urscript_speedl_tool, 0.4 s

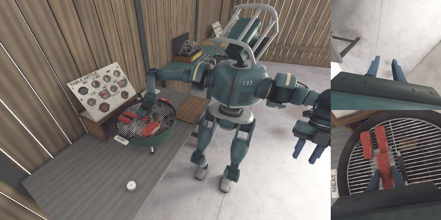R -204 614 744, -44 85 29, 54 -1 84, 32. L 450 476 306, -16 95 -26, 85 -1 -53, 34. Base. Camera 856, -4 61 79, 100 7 0

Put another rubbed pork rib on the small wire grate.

speedl(in_tool([-0.031, -0.001, 0.046, 0.00, 0.00, 0.00]), a=5) # right
rq_move(196) # right
speedl(in_tool([0.000, 0.000, 0.000, 0.00, 0.00, 0.00]), a=5) # left
rq_move(177) # left
set_base([0.000, 0.000, 0.000])
